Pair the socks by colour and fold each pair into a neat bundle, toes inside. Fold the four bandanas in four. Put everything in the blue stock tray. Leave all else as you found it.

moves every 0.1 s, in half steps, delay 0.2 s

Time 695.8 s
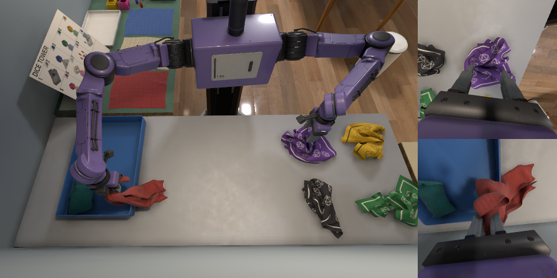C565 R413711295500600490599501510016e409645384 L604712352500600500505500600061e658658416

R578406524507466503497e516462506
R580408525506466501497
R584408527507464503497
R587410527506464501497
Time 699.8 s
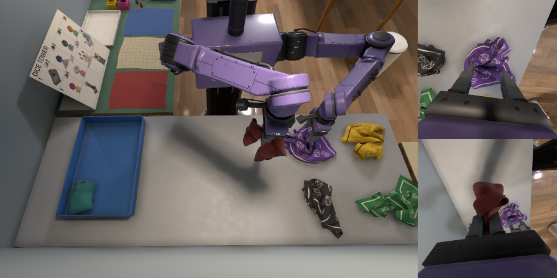C565 R543652320500600500505500600015e479619371 L604712352500600500505500600061e658658416

hold
R500500500
hold
hold
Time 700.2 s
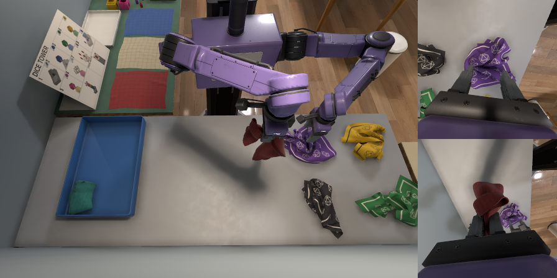C565 R542652320500600500505500600015e480620371 L604712352500600500505500600061e658658416

hold
hold
hold
hold
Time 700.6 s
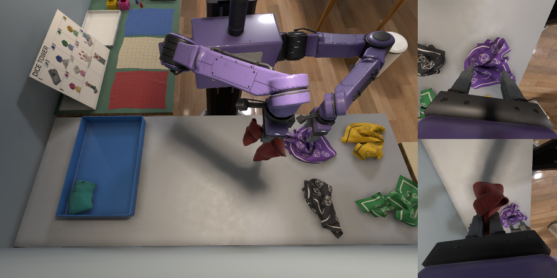C565 R542652320500600500505500600015e480620371 L604712352500600500505500600061e658658416

hold
hold
hold
hold
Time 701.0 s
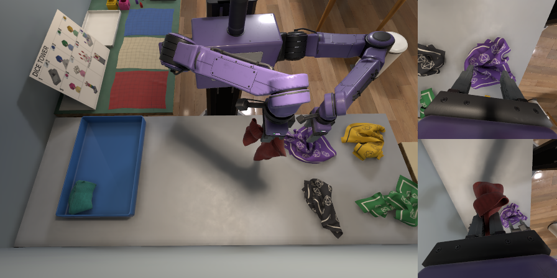C565 R542652320500600500505500600015e480620371 L604712352500600500505500600061e658658416

hold
hold
hold
hold
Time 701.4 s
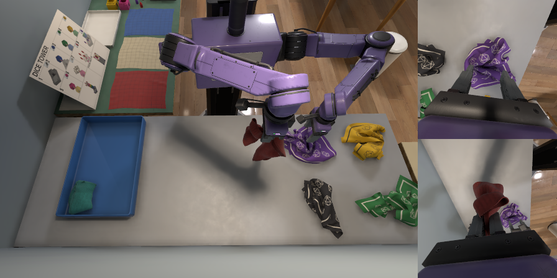C565 R542652320500600500505500600015e480620371 L604712352500600500505500600061e658658416

hold
hold
hold
hold
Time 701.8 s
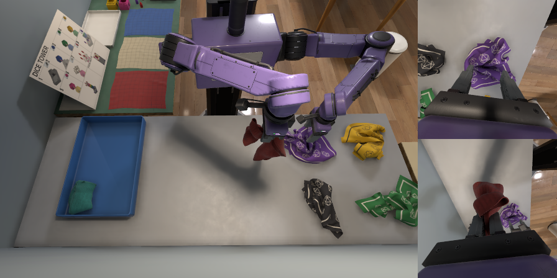C565 R542652320500600500505500600015e480620371 L604712352500600500505500600061e658658416

hold
hold
hold
hold
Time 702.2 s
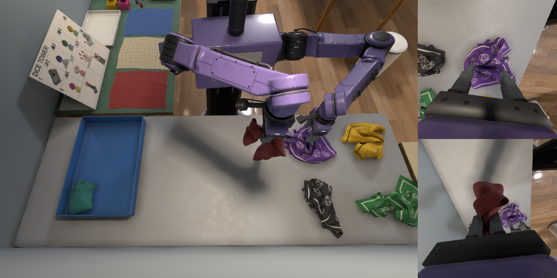C565 R542652320500600500505500600015e480620371 L604712352500600500505500600061e658658416

hold
hold
hold
hold
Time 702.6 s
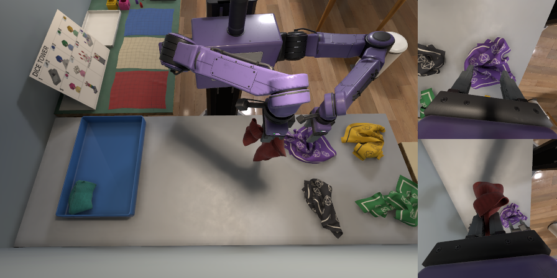C565 R542652320500600500505500600015e480620371 L604712352500600500505500600061e658658416

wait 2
R500502500
R500514500
R500532500
R500556500
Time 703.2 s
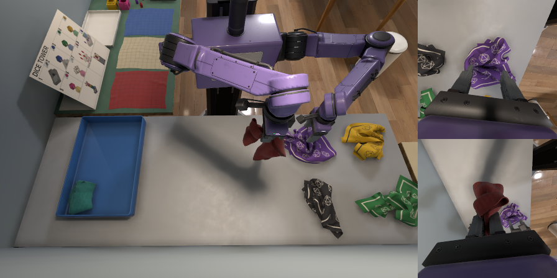C565 R542652320500600500505500600015e479620371 L604712352500600500505500600061e658658416

R499574498e466516480
R500588500
R500594500
R498594501
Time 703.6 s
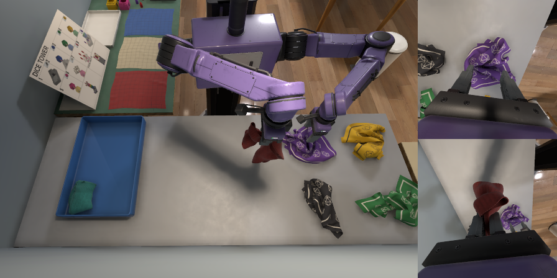C565 R542661320499600500505500600015e475621368 L604712352500600500505500600061e658658416

R496590501
R481584501499500498497
R465580502
R442576504e432516486
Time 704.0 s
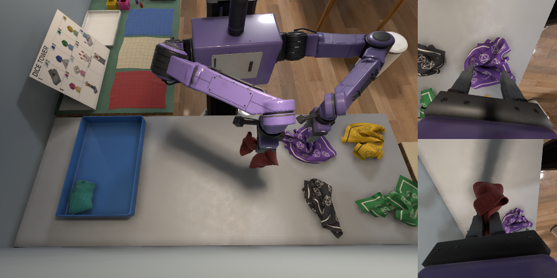C565 R542677320500600500505500600015e471624365 L604712352500600500505500600061e658658416

R425574504500498500497e422518489
R416570505502498499497e417520492
R416568505500500500497e419520495
R419566505500500500497
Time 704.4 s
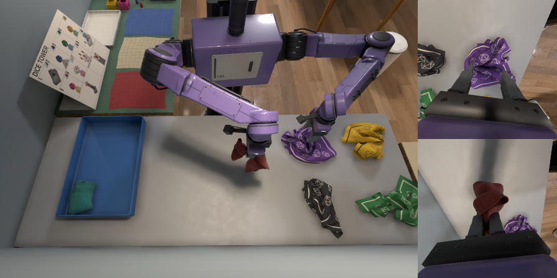C565 R533689321500600499505501600015e459627363 L604712352500600500505500600061e658658416

R420566504500500500497
R423564505
R422564503501500502497
R420562504501500502497
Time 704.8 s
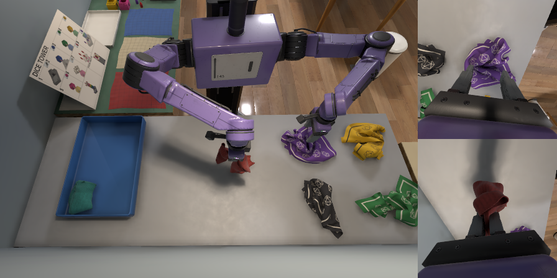C565 R520700321501600499505501600015e447630364 L604712352500600500505500600061e658658416

R420562504501500502497
R419560505500500500497e433532512
R419558505500500500497e434536514
R417558504500500500497e434538517
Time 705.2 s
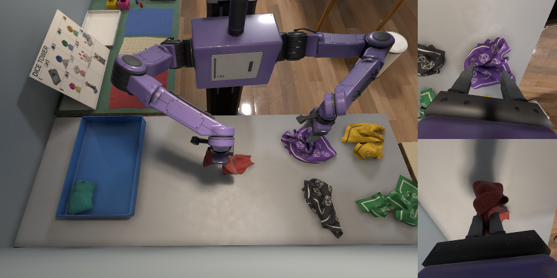C565 R507711322500600500505500600015e437634365 L604712352500600500505500600061e658658416

R417558504500500500497e438536519
R417560504500498500497e442536521
R419558505500500500497e443536523
R419558505500500500497e445536526
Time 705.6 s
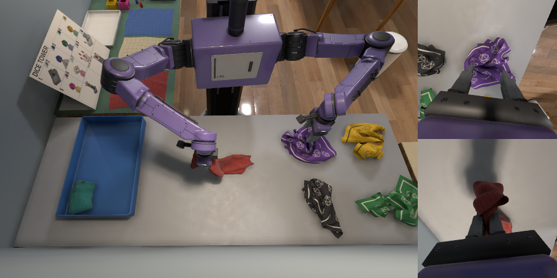C565 R494720323501600500505500600015e426640368 L604712352500600500505500600061e658658416

R419558505500500500497e448538526
R417558504498500501497e450538530
R417558504499500503497e453538530
R420554504501500502497
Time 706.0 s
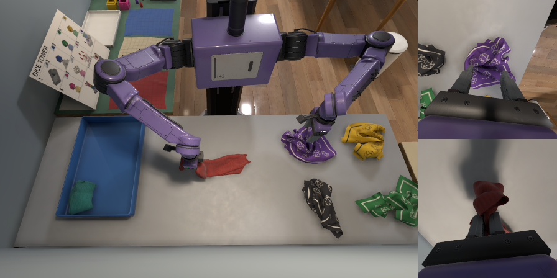C565 R480730323501600500505500600015e417646373 L604712352500600500505500600061e658658416

R426550502501500502497
R438542502500500500497
R451534503498500501497
R470520502500500500497
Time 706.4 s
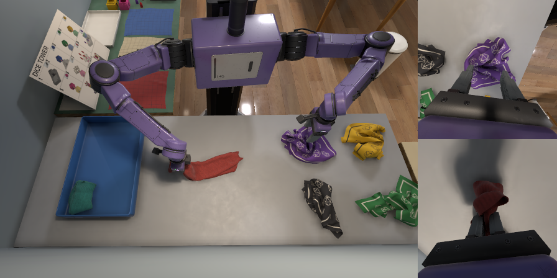C565 R468739324500600500505500600015e411652377 L604712352500600500505500600061e658658416

R487510502500498500497
R496502501500500500497
R500500500498500501497
R500500500498500501497
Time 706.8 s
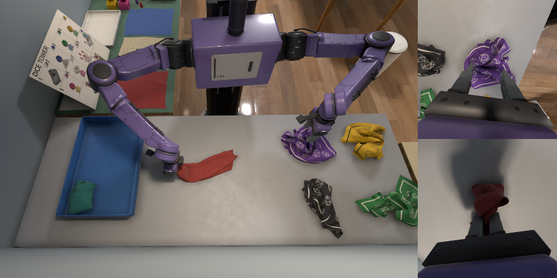C565 R463742324500600500505500600015e409654379 L604712352500600500505500600061e658658416

hold
R500500500500500500497
R498504501500500500493
R497512499500500500493
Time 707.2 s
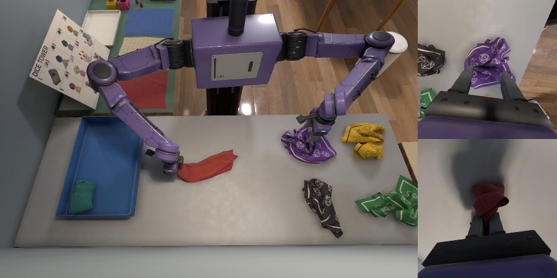C565 R463742324500600500505500600015e409654379 L604712352500600500505500600061e658658416

R496516501500498500497
hold
R500506500500500500516
R500502500
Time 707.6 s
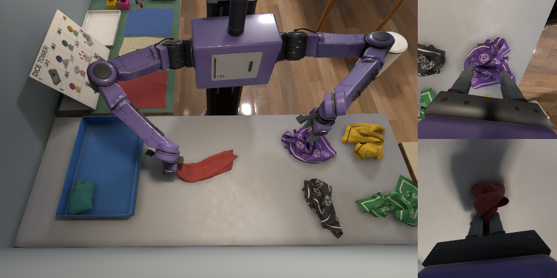C565 R462744324500600500505500600014e409654379 L604712352500600500505500600061e658658416

hold
hold
R500500500500500500526
hold
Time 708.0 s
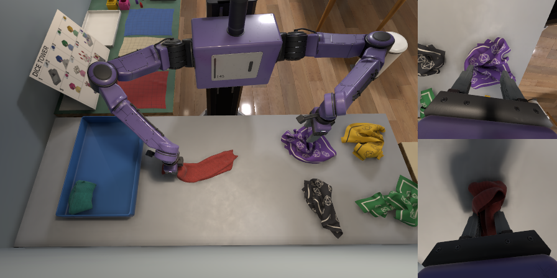C565 R462745324500600500505500600030e409654379 L604712352500600500505500600061e658658416

hold
hold
R500500500500500500534
hold
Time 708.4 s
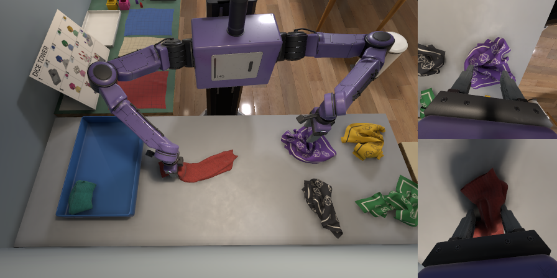C565 R462745324500600500505500600056e409654379 L604712352500600500505500600061e658658416

hold
hold
hold
hold
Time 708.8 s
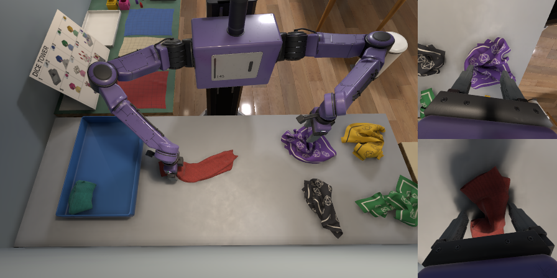C565 R462745324500600500505500600090e409654379 L604712352500600500505500600061e658658416

hold
R500484500
R501466502
R501442502e491490516
R503428501
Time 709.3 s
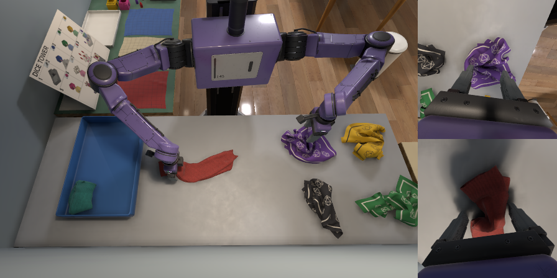C565 R462743324500600500505500600090e409654379 L604712352500600500505500600061e658658416

R506422501
R511424502500502500493
R526430506500506500500
R546436510502512499492
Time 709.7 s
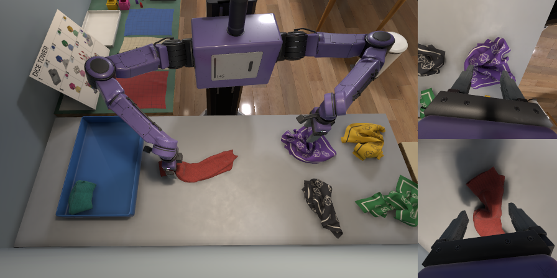C565 R463731324500600499505501600083e407651382 L604712352500600500505500600061e658658416

R565446516503518501500
R579454519503522501495e538458474
R576468518500522500500 L500500500
R565478516500518500500
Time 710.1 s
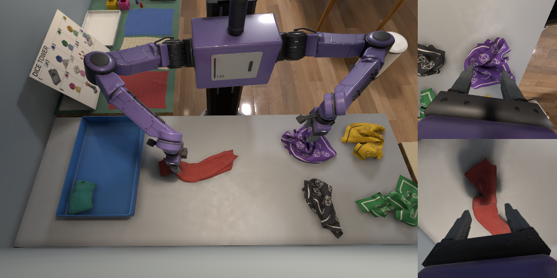C565 R472721326500600500514500599070e411644380 L604712352500600500505500600061e658658416

R541488510500512500500
hold
hold
hold
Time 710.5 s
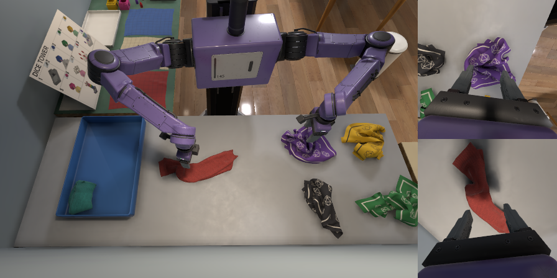C565 R480719328500600500522500597070e416640377 L604712352500600500505500600061e658658416

hold
R507500503500506500500
R515500504500512500500
R528502505500522500500
R538502505499530498497
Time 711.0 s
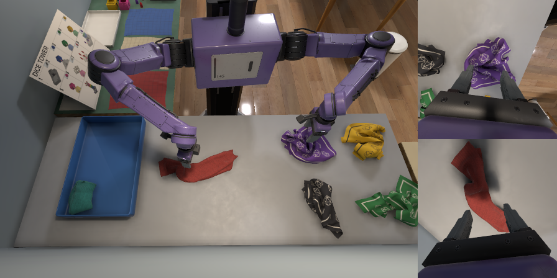C565 R481719329500600500525500597070e417639377 L604712352500600500505500600061e658658416

R546506507499536498500
R552508508499540498500
R556510510500542500500e548480474
R560512509500544500497
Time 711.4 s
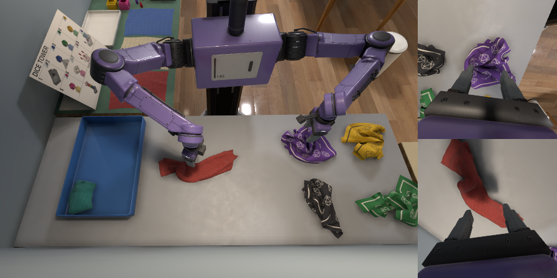C565 R488719330500600500542500591067e422636374 L604712352500600500505500600061e658658416

R563514510502542499500
R566518510502542499497
R566520510500542500500
R567522512499542498500
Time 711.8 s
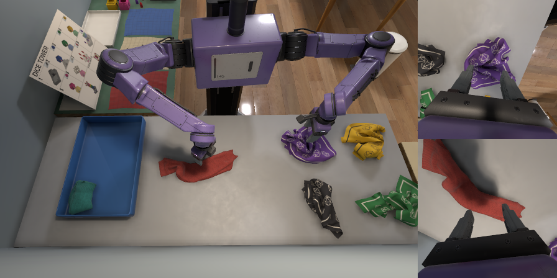C565 R498722331500600500563500578061e431632369 L604712352500600500505500600061e658658416

R568524511499542498500e566490476
R570528510499542498495e568496475
R570538510499542498500
R567546509500538500500
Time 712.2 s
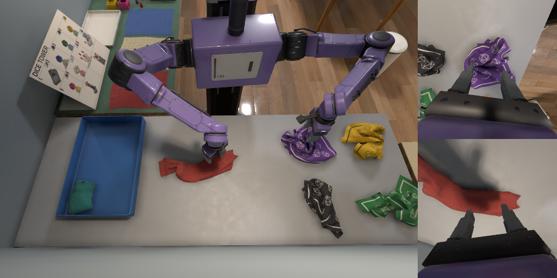C565 R509726333500600500580500561056e443630365 L604712352500600500505500600061e658658416

R558550511500532500500
R546542507500524500500
R529528504499516498500
hold
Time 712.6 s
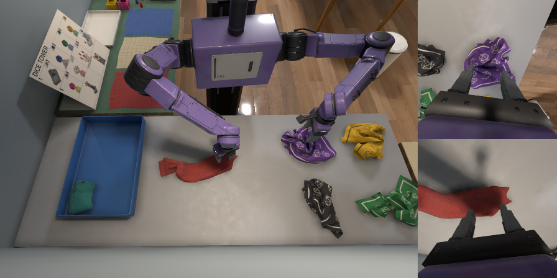C565 R519733334499600500590501544056e455631361 L604712352500600500505500600061e658658416

hold
hold
hold
R498508501
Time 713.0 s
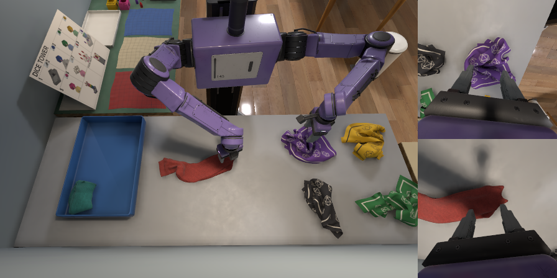C565 R521735334500600500591500540056e457631361 L604712352500600500505500600061e658658416

R497516502
R495530503
R495538503e503522486
R497544502e506526484
R497544499
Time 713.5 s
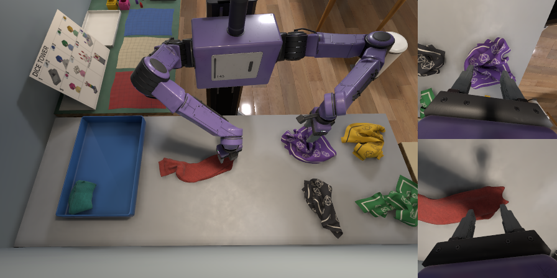C565 R520738335500600500591500541056e458633360 L604712352500600500505500600061e658658416

R499536498
R500524500
R500516500
R500512500500500500497
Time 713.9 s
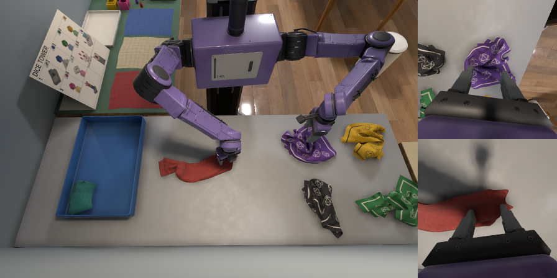C565 R520744335500600500591500541056e459636357 L604712352500600500505500600061e658658416

hold
hold
hold
hold
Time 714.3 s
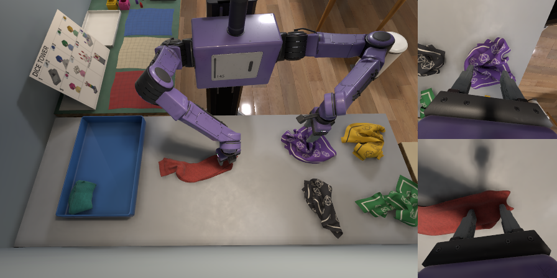C565 R520746335500600500591500541053e460637357 L604712352500600500505500600061e658658416

hold
R497502499500500500493
R493502497500500500490
R491502497500500500493
R489502495500500500490
R489502495
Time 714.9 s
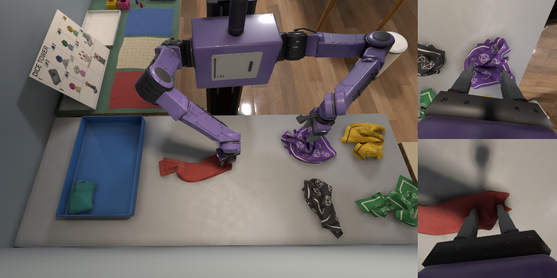C565 R520746334500600500591500541039e459637357 L604712352500600500505500600061e658658416

R489502495500500500490
R489502495
R489504495500500500491
R489504495
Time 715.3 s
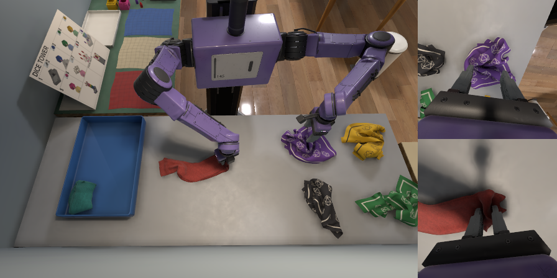C565 R518746334500600500591500541023e458637357 L604712352500600500505500600061e658658416

R489504495500500500494
R489504495
R489504495500500500495
R489504495500500500495
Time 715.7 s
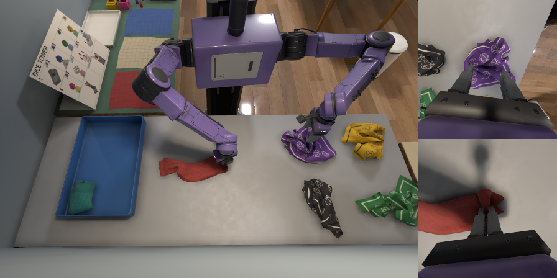C565 R517746333500600500591500541009e457637357 L604712352500600500505500600061e658658416

R489504495
R492504496
hold
hold
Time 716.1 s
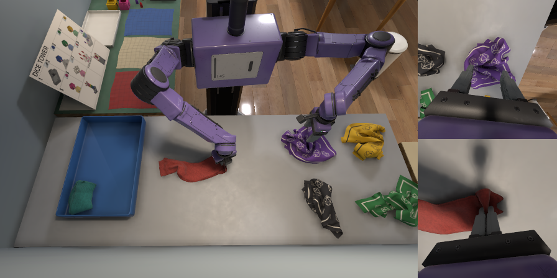C565 R515746333500600500591500541006e456637358 L604712352500600500505500600061e658658416

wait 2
R496502498
R496500498
R493492497
R491480497500502500500
R487464495500506500500
R487452495e473480517
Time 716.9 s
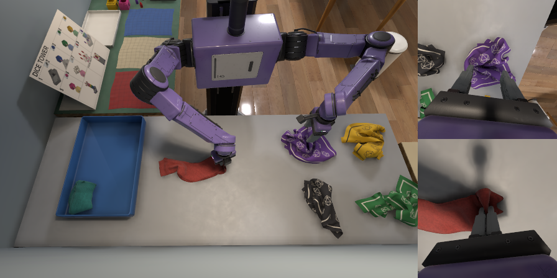C565 R514745332500600500591500541006e455636358 L604712352500600500505500600061e658658416

R488448494500508500500
R488452494500506500500
R492466496
hold
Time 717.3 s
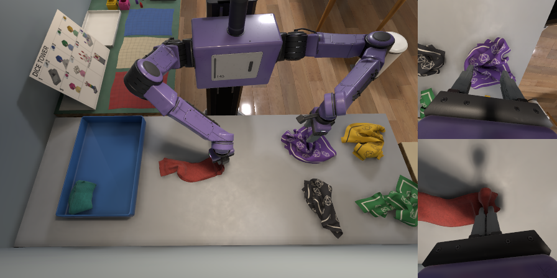C565 R512737331500600500593500537006e451633361 L604712352500600500505500600061e658658416

hold
hold
hold
R492494496500502500500
R484488494500504500500
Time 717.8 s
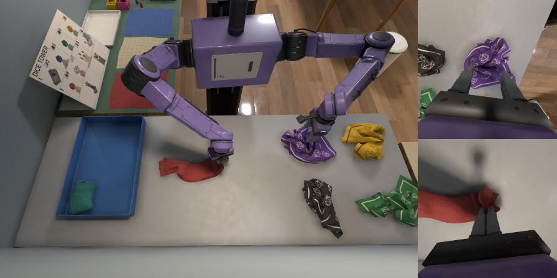C565 R512735331500600500593500537006e450632362 L604712352500600500505500600061e658658416

R470480489500506500500
R464476486500508500500
R457476484500510500500
R453480484500510500500
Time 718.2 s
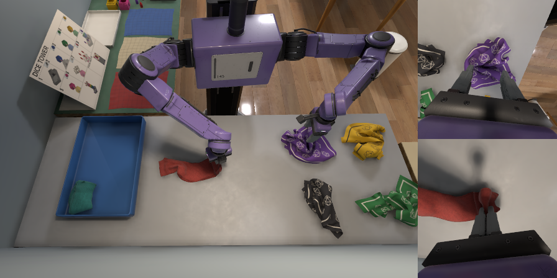C565 R508733329500600500594500534006e447630363 L604712352500600500505500600061e658658416

R448488485500512500500e459502514
R447494483500512500500
R445504484500514500500
R445512484500514500500
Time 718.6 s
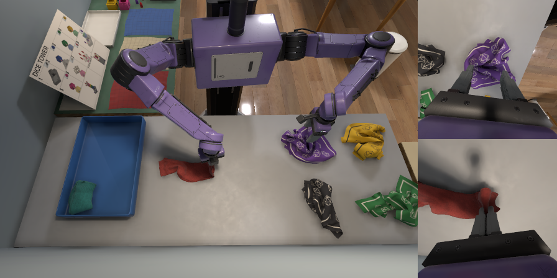C565 R500730327500600499596500528006e441630366 L604712352500600500505500600061e658658416

R446518486500514500500
R448524488501514502500
R450528488500512500500
R453532489500512500500
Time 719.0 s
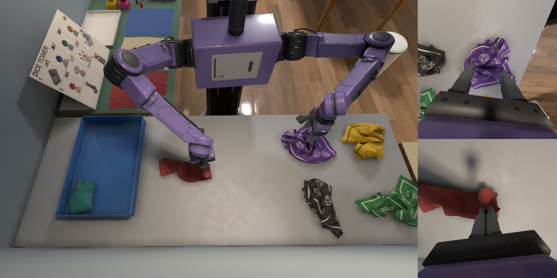C565 R491732325500600500598500521006e436631368 L604712352500600500505500600061e658658416

R459536490e479522498
R467538491500508500500e484524494
R474536494
R479530495
